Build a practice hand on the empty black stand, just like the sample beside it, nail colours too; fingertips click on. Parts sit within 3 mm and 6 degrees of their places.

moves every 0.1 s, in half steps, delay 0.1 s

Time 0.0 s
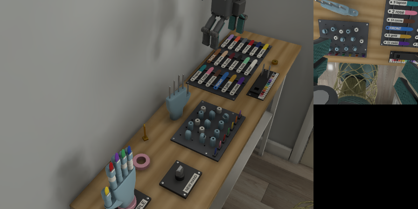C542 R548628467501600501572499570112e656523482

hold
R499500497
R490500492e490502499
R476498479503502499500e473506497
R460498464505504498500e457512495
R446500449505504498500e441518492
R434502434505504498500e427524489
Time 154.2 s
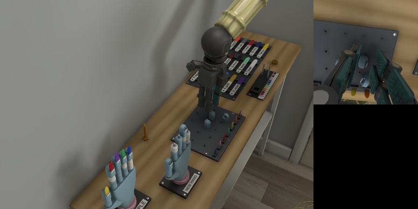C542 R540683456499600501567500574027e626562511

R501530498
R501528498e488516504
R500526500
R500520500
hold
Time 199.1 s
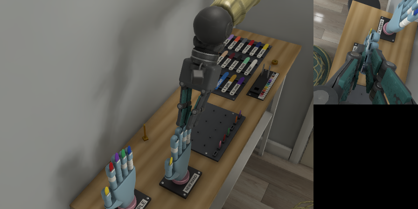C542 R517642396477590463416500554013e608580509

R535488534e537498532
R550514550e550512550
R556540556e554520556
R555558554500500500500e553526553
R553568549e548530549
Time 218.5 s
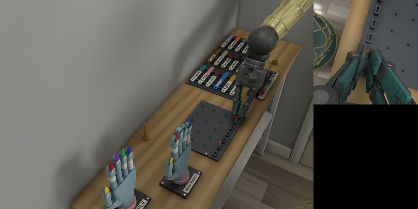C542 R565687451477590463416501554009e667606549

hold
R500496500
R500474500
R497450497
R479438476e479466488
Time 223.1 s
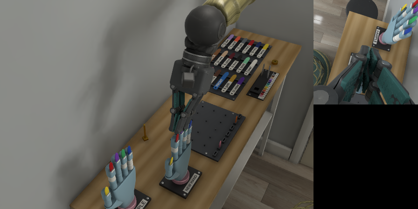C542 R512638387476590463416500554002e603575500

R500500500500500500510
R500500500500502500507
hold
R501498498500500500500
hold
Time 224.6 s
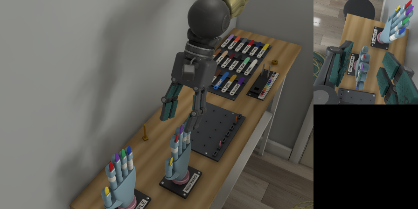C542 R512633387474591467422500562059e605569498

R513498492507554492540e523416436
R513502492507558492522e522414427
R516506491506558489500
R516506491504558489500
R515506493504558489500e513444422
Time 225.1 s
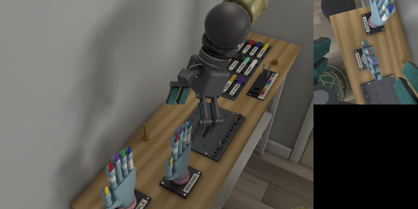C542 R516633385469594488463500593112e611548481

R515504493502558488500
R516506491500556487500
R516506491500556487500
R516508491500556489500e503474437
R515512493498556489500e500482447
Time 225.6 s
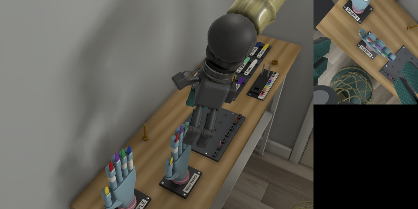C542 R521634383477597504517500598112e614535461

R515516493495554490500e499486451
R512516491496544492500e497490461
R508512494498530495500e496496475
R505506498499514496500
R502502501501504498500
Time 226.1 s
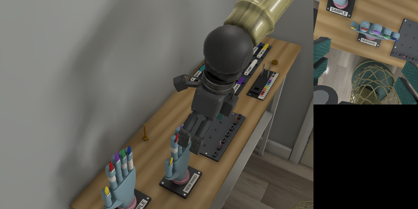C542 R523638381486599508553500585112e614531449

R500500500500500500500
hold
R498500499500498500460
R494500500498486499460
R490498499499472497460
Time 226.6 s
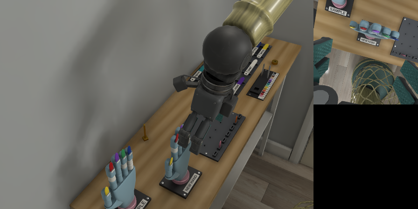C542 R523638381487599508553500585100e614531449

R485498501499456497460
R481498500499446497460e468544554
R478498501499442496462e463552557
R477498500499440496500e464552549
R477498498499440496500e464552540
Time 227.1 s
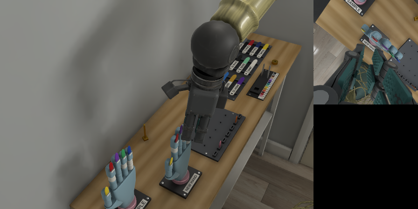C542 R519637381489599502511500599016e607541460

R479498499499440496500e464552534
R478498501501440496500e466550528
R478498501502440494500e467548520
R479500499502440494500e467546514
R477498498503440497500e469544510
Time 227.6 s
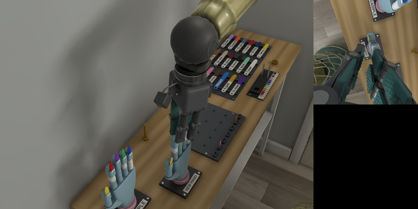C542 R513637381495600497455500589016e597554469

R479498499503442497500e471542504
R481498500503444497500e472538501
R484500498503454499500e479528499
R487498500503468499500e486516497
R496500501502484501500e492508497
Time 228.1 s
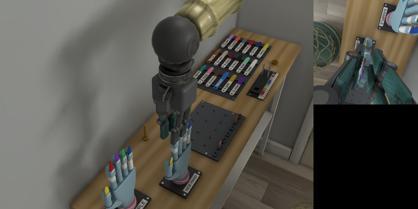C542 R507636381499600498418500558016e590565470

hold
R500500500500500500500
hold
hold
R502504501
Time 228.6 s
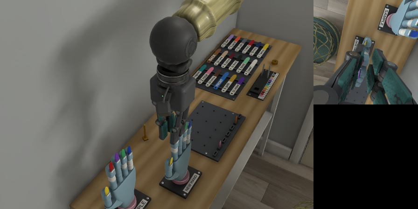C542 R507636381499600499416500554016e589566470

R503508499
R501510498
R500510500
R500510500
R502510501
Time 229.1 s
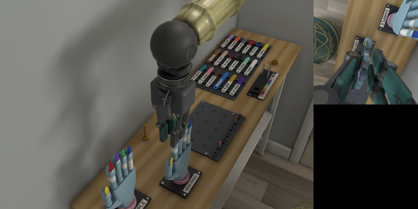C542 R507639381499600499416500554016e589566470

R503510499
R501510498
R501510498
R501508498
R500504500
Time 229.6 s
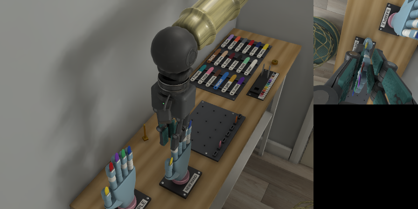C542 R507641381499600499416500554016e588567470

hold
hold
hold
R500500500500500500484
hold
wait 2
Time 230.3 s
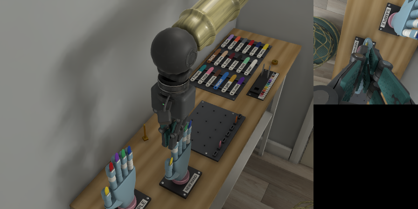C542 R507642381499600499416500554002e588567470

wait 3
R503500499
hold
R500500500
hold
hold
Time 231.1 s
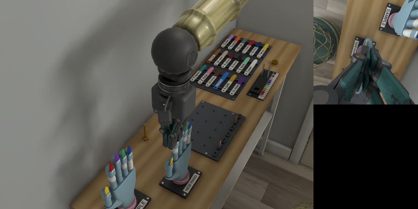C542 R507642381499600499416500554002e588567470

R501500498500500500510
R500500500500500500507
R500500500
hold
hold
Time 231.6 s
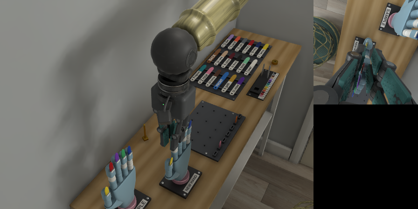C542 R507642381499600498416500554013e588567470

hold
R500484500500500500503e502498501
R499470497e503494497
R486474480e491498478
R473494463e478506460
R475530468e475518468
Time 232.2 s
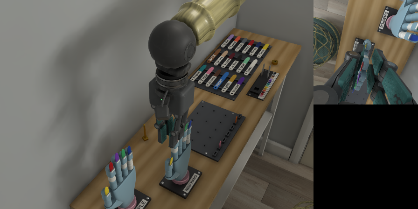C542 R505637378499600498416500554016e588567468

R490560486e481526489
R500564500e486526503
R501552503e490520505
R501530498e495510502
hold
